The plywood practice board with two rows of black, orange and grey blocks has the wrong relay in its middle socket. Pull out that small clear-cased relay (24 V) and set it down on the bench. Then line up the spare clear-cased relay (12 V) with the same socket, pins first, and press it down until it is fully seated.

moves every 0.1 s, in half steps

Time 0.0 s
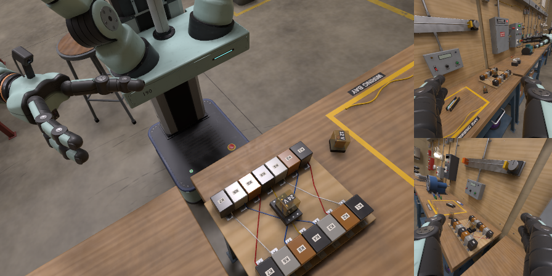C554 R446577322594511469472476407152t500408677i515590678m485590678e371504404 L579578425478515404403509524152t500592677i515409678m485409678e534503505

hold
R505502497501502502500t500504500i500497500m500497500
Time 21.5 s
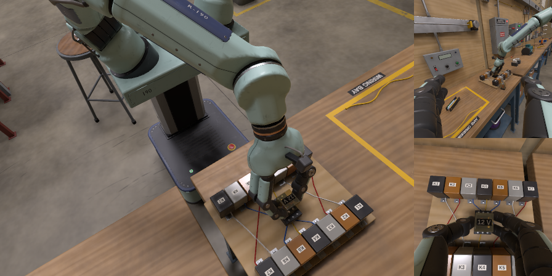C554 R524637301520590461412498452028t500476675i515526677m485526677e439534361 L579577426478515404403509523152t500592677i515409678m485409678e534503505

R497526499
R497512499
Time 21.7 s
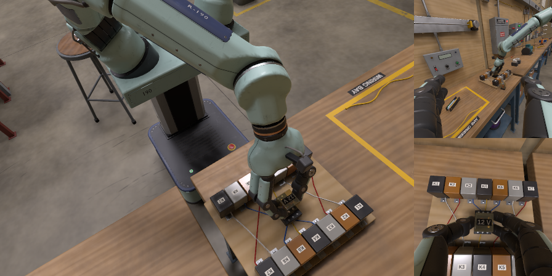C554 R523637301519590462412498452028t500476675i515526677m485526677e439533361 L579578425478515404403509523152t500592677i515409678m485409678e534503505

R500500500
R500496500
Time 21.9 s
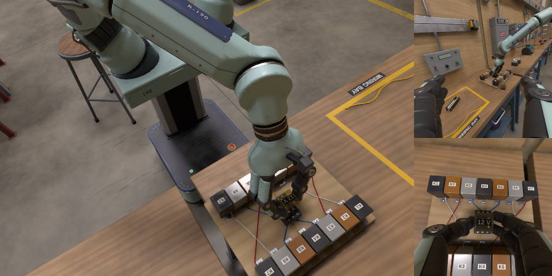C554 R523636301519591463412498452028t500475675i515526677m485526677e438534361 L579578425478515404403509523152t500592677i515409678m485409678e534503505

R500494500
hold
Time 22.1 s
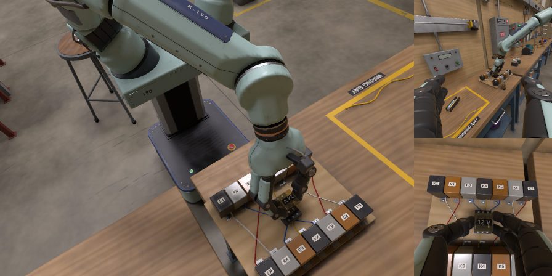C554 R523636301518591463412498452028t500475675i515526677m485526677e438534361 L579578425478515404403509524152t500592677i515409678m485409678e534503505

R500494500
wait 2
Rt500518493i500485495m500485495
Rt500501500i500499500m500499500
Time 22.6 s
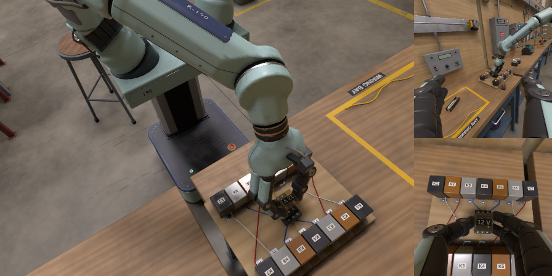C554 R523636301519591463412498452028t500475675i515526677m485526677e438534361 L579577425478515404403509524152t500592677i515409678m485409678e534503505

Rt500499500i500501500m500501500
hold
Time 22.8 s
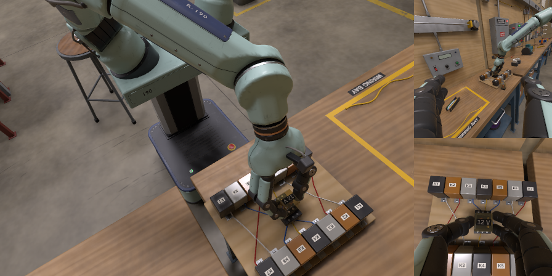C554 R523636301519591463412499452033t500473676i515528678m485528678e438533361 L579577425478515404403509524152t500592677i515409678m485409678e534503505

R500498500t500500499i500500499m500500499
Ri500501500m500501500
Rt500496500i500504500m500504500
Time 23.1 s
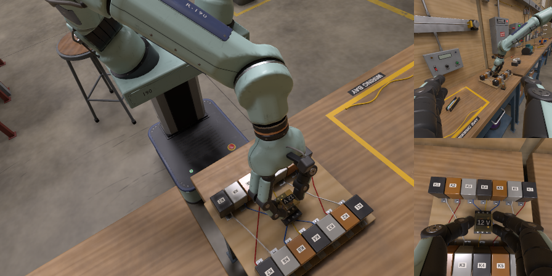C554 R523636301519591463412499452034t500472675i515529678m485529678e438533361 L579578425478515404403509523152t500592677i515409678m485409678e534503505

Rt500494500i500505500m500505500
Rt500494501
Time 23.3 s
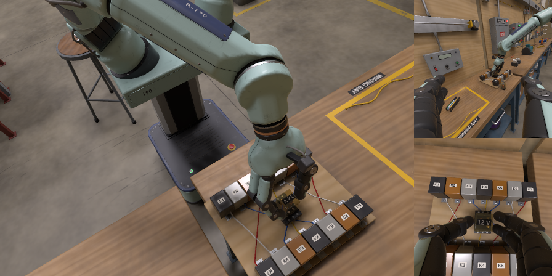C554 R523635301519591463412499452040t500469676i515531678m485531678e438533361 L579578425478515404403509523152t500592677i515409678m485409678e534503505

Ri500502500m500502500
R498496501t500496501i500503501m500503501
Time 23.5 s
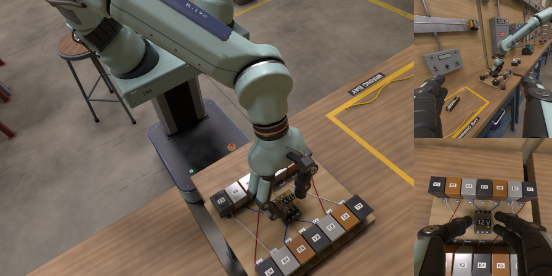C554 R523636301519591463412499452045t500466676i515533678m485533678e438533361 L579578425478515404403509523152t500592677i515409678m485409678e534503505

R498488504t500493500i500506500m500506500
R496474505t500491500i500509500m500509500
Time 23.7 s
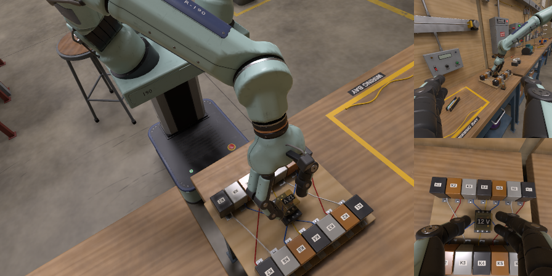C554 R523634302519591463413499452053t500461677i515537678m485537678e438533361 L579578425478515404403509523152t500592677i515409678m485409678e534503505

R495458507t500492500i500508500m500508500
R492444514
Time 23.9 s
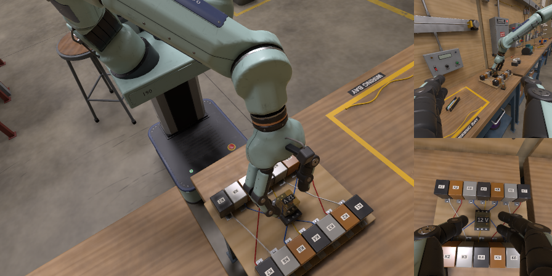C554 R523629302519591463412499452063t500456677i515542678m485542678e436531362 L579578425478515404403509524152t500592677i515409678m485409678e534503505

R488438523
R480434534
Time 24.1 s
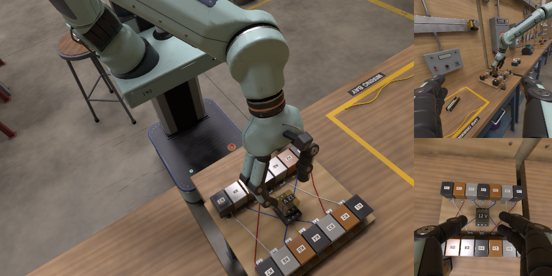C554 R521622305519591463412499452065t500455677i515543678m485543678e433527364 L579578425478515404403509524152t500592677i515409678m485409678e534503505

R475436544
R472438551
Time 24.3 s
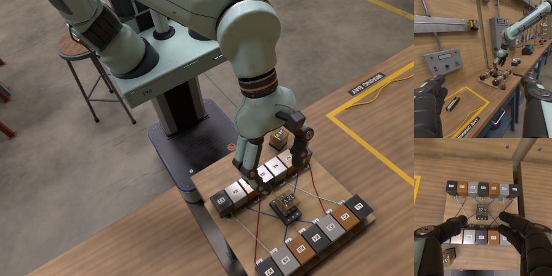C554 R519617309519591463413499452065t500455677i515543678m485543678e429522368 L579578425478515404403509524152t500592677i515409678m485409678e534503505

R472442551
R477452541
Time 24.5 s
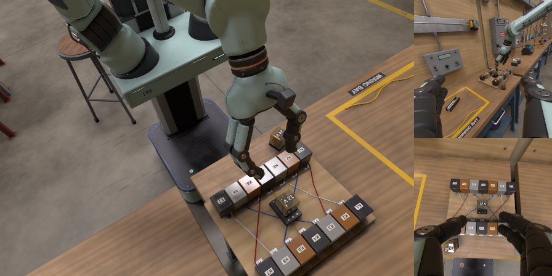C554 R515609315519591463413499452065t500455677i515543678m485543678e425518372 L579578425478515404403509524152t500592677i515409678m485409678e534503505

R485466530
R491482517
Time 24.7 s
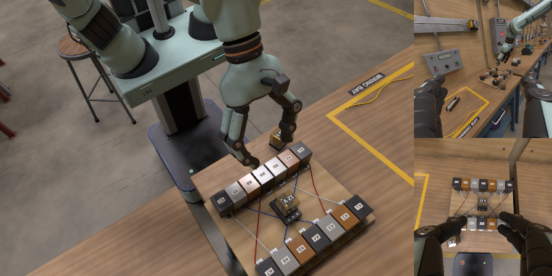C554 R514607318519591463413499452065t500455677i515543678m485543678e422515374 L579578425478515404403509524152t500592677i515409678m485409678e534503505

hold
hold
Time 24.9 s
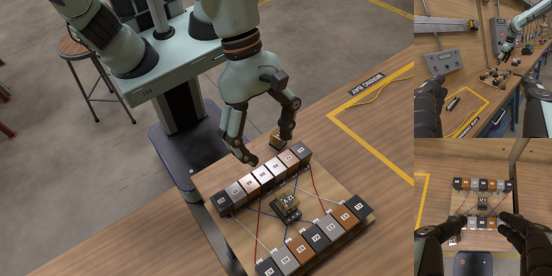C554 R513606319519591463412499452065t500455677i515543678m485543678e421515375 L579578425478515404403509524152t500592677i515409678m485409678e534503505

hold
hold
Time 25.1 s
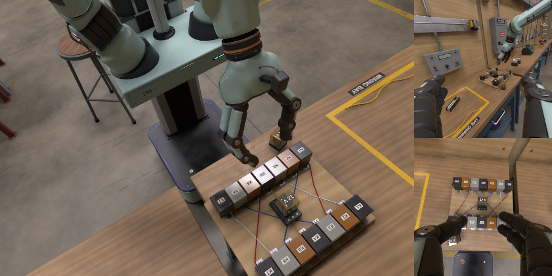C554 R513606318519591463413499452065t500455677i515543678m485543678e422515375 L579578425478515404403509523152t500592677i515409678m485409678e534503505

hold
hold
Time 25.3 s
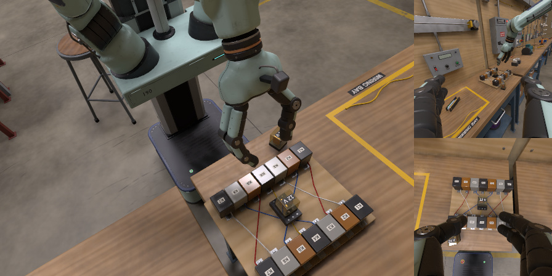C554 R513606318519591463412499452065t500455677i515543678m485543678e422515375 L579578425478515404403509523152t500592677i515409678m485409678e534503505

hold
hold
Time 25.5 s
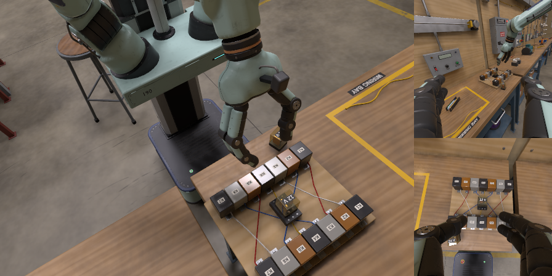C554 R513606318519591463412498452065t500455677i515543678m485543678e422515375 L579578425478515404403509523152t500592677i515409678m485409678e534503505

hold
hold
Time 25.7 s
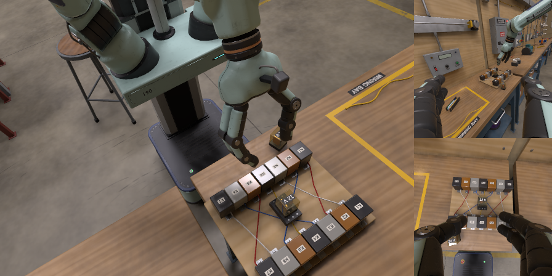C554 R513606318519591463412498452065t500455677i515543678m485543678e422515375 L579578425478515404403509523152t500592677i515409678m485409678e534503505

done
